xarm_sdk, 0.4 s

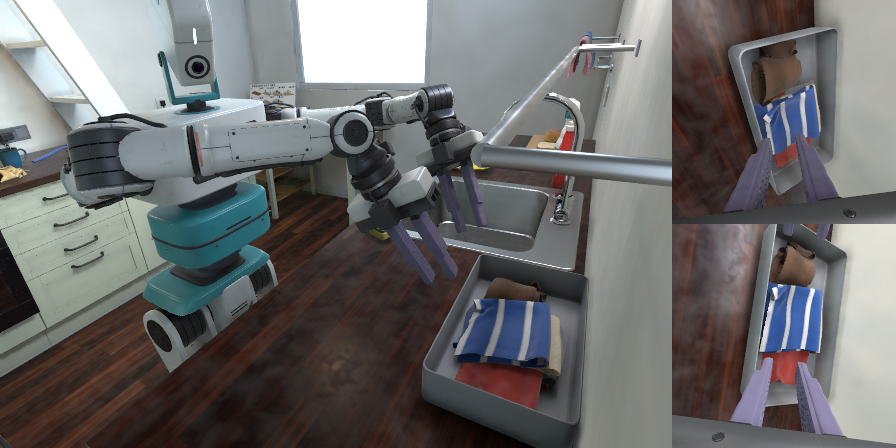R 653 -53 1095, 47 22 -85, 87 3 49, 30. L 648 133 1097, 46 -36 -81, 88 3 48, 31. Base. Camera 823 -566 1444, -52 73 -44, 83 55 -6
right.set_servo_cartesian([653.4, -53.4, 1095.5, 150.2, -10.3, 97.8])
right.set_gripper_position(196)
left.set_servo_cartesian([647.9, 132.6, 1096.8, 149.3, 19.2, 80.9])
left.set_gripper_position(203)
base.move(0.0, 0.0, 0.0)

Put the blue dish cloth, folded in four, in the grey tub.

right.set_servo_cartesian([631.7, -69.7, 1103.0, 150.7, -10.2, 97.7])
right.set_gripper_position(309)
left.set_servo_cartesian([625.9, 141.9, 1103.3, 150.1, 18.8, 81.6])
left.set_gripper_position(336)
base.move(-0.1, -0.1, 0.0)
